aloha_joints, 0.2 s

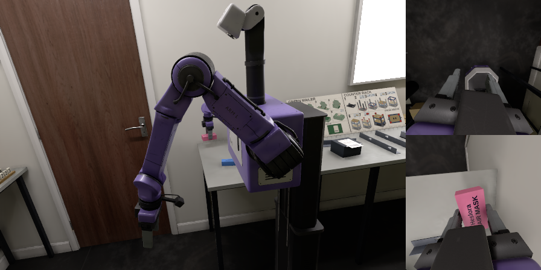R joints 133 128 66 71 -92 -101 -28, 149 -807 94, 2 -17 -98, 12 -98 17, 56. L joints 145 -5 12 120 -6 -18 17, 451 154 138, 16 -4 -99, -18 -98 1, 61. Torso joints 821. Base. Camera 287 783 695, -5 -94 -35, -99 9 -10
[2.526, -0.087, 0.216, 2.094, -0.110, -0.308, 0.299, 0.65, 2.327, 2.242, 1.150, 1.236, -1.600, -1.761, -0.489, 0.60, 0.821, 0.000, 0.000, 0.000]

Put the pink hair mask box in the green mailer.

[2.635, 0.010, 0.128, 2.258, -0.127, -0.325, 0.268, 0.65, 2.260, 2.219, 1.293, 1.303, -1.487, -1.944, -0.462, 0.57, 0.822, 0.000, 0.000, 0.000]
